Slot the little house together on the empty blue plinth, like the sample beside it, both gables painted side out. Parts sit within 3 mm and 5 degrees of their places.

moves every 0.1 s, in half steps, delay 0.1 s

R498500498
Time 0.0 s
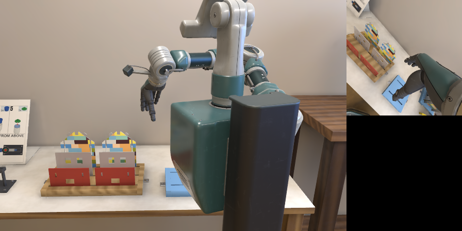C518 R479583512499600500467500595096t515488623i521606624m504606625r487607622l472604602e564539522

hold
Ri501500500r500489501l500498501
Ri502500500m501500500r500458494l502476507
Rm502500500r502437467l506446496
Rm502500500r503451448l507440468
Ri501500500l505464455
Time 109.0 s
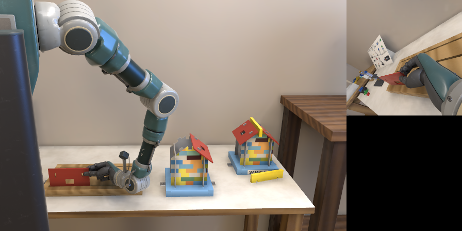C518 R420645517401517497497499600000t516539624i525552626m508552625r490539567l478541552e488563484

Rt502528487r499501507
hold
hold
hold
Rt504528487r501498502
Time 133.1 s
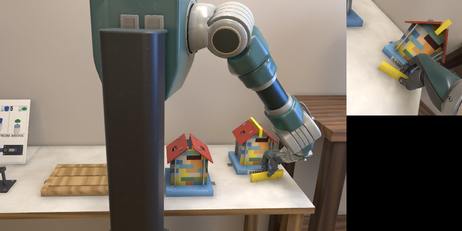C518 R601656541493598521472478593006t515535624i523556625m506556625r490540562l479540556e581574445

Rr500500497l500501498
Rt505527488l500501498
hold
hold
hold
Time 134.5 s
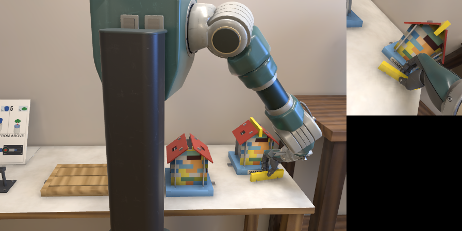C518 R601655541493597521472478593006t516535624i523556625m506556625r490540559l478541553e582573445

R498454498e531478477
R498458498
R496470498
R494484498
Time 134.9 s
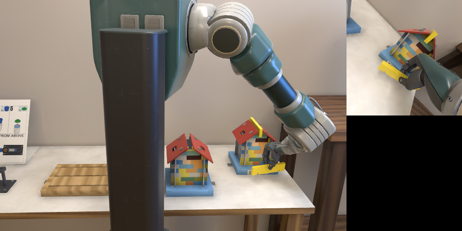C518 R601647541494597521472478593006t516535624i523556625m506556625r490540559l478541553e587570440

hold
hold
R498486498
R498474498
R500454498
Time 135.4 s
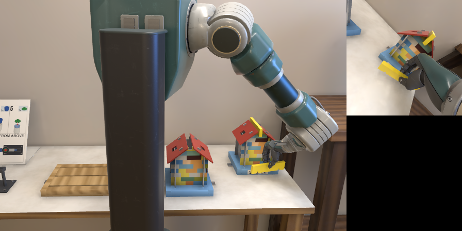C518 R600645541493597521472478593006t516535624i523556625m506556625r490540559l478541553e589569439

R498436500
R498412500
R496398500
R490390498500496500500
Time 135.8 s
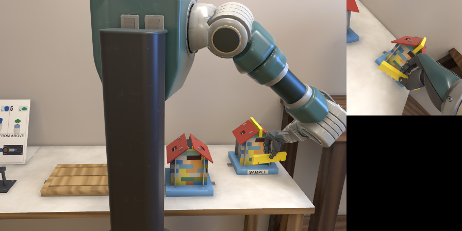C518 R601633541494597521471478593006t516535624i523556625m506556625r490540559l478541553e595562434

R480390497500492500500
R466396497498486500500e532448489
R452406494498478500500
R432422491498470500500
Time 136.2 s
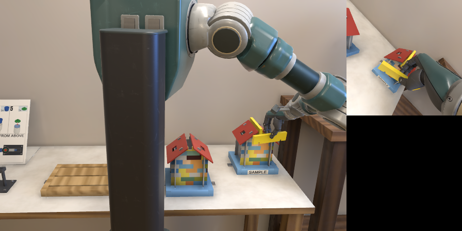C518 R597610541493598521466478592006t516535624i523556625m506556625r490540559l478541553e603551429

R414440491498462500500
R400460488498456500500
R394476488496452500500
R388492488496448498500
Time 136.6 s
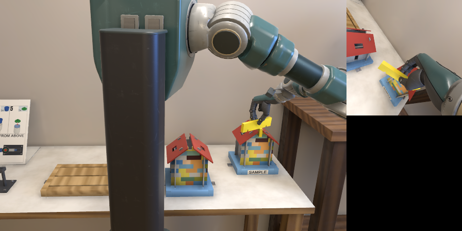C518 R581597538489598517443480580006t516535624i523556625m506556625r490540559l478541553e605547431

R386500490498448498500
R384508488498448498500
R384510488498448498500
R386512486498448498500e470524563
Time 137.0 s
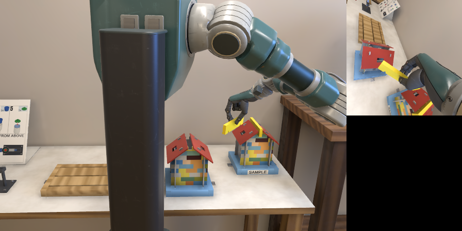C518 R557597536486599510417483553006t516535624i523556625m506556625r490540559l478541553e601553441

R386510488498448498500e467522567
R390508488498450496500
R394508488498454496500
R410512489500460498500
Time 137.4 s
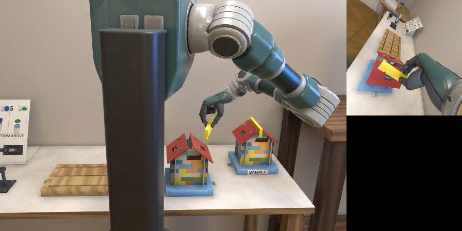C518 R533600533486599503403486519006t516535624i523556625m506556625r490540559l478541553e593558455

R428516491500468498500
R454518492500480498500
R472516495500488500500
R486512497
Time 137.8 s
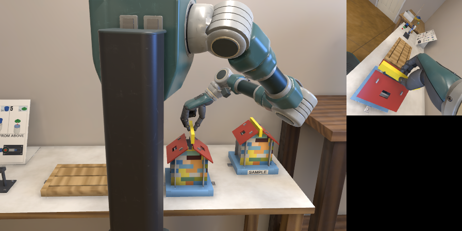C518 R518604532488599499401488495006t516535624i523556625m506556625r490540559l478541553e585562465

R494508498
hold
R498500498
hold
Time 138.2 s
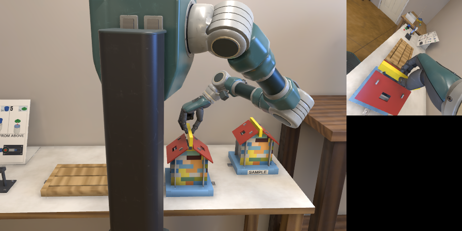C518 R517606531488599499401487493006t516535624i523556625m506556625r490540559l478541553e584563465

hold
hold
hold
R498500498
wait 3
R494500498500500498500
R494504498
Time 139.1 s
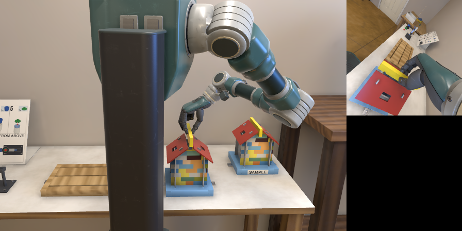C518 R517606531487599499401487493006t516535624i523556625m506556625r490540559l478541553e584563465

R494508498
R496512498
R496516498
R498516500
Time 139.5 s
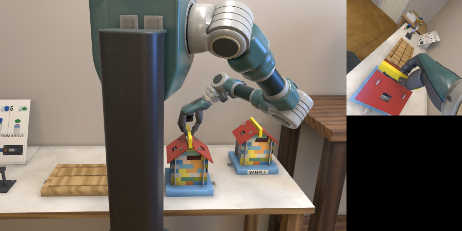C518 R516608531488599499401488493006t516535624i523556625m506556625r490540559l478541553e584564465

R498516500
R498516500
R498512498
R498508498
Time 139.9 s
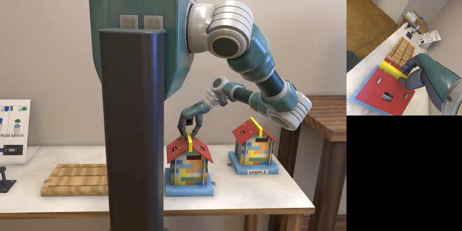C518 R516612531488599499401488493006t516535624i523556625m506556625r490540559l478541553e582565465

hold
hold
hold
hold
R496502500t502514495i499493497m500493497
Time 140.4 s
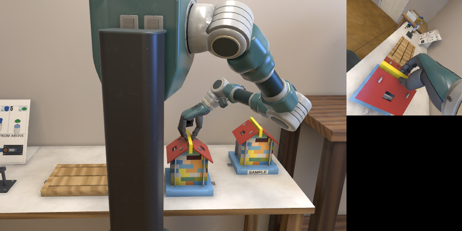C518 R516613531488599499401488493006t516535624i523556625m506556625r490540559l478541553e582565464

R496504498t500501500i500499500m500499500
R496502498t500499500i500501500m500501500
Rt500499500i500502500m500502500
R498500498t500499499m500502499
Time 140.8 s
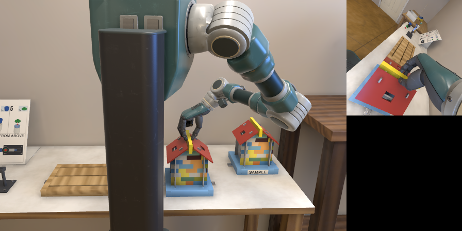C518 R516613531488599499401488493010t515533624i523558626m506557625r490540559l478541553e582565465

R498498498t500498500i500502500m500502500
R498490498t500491500i500509500m500509500r500500502l500500502
R498478500t500491500i500509500m500510500l500500503
R498458500t500495500i500507500r500501504l500499503
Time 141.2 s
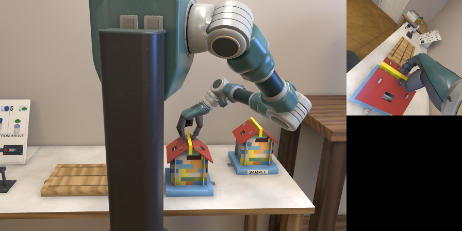C518 R516612531488599499401488493022t515527624i523564625m506564625r490540560l478541554e582565465

R498438500r500500504l500500503
R498426498r500501503l500500502
R498426498r500500502l500500502
R496442498r500500502
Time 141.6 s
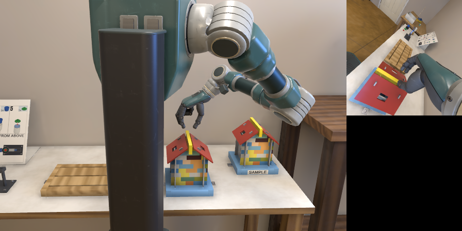C518 R516599531488599499401488493029t515524624i523568625m506569625r490541564l478540557e585562466

R496462500
R498482498l501499501
R498494498
hold
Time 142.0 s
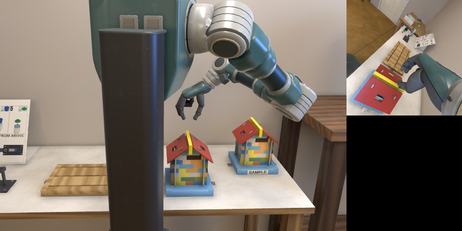C518 R516592531488599499401488493029t515524624i523569625m506569625r490541566l479540559e586559468

hold
hold
hold
hold
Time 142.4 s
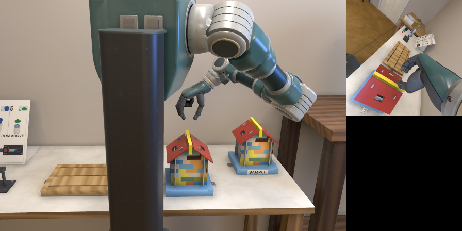C518 R516592531488599499401488493029t515524624i523569625m506569625r490541566l479539559e586559468

hold
hold
hold
hold
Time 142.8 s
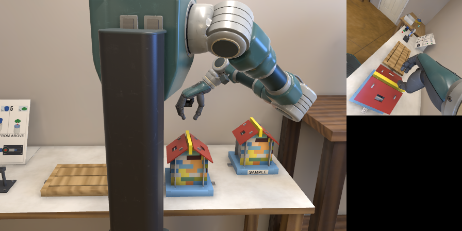C518 R516592531488599499401488493029t515524624i523569625m506569625r490541566l479539559e586559468

done
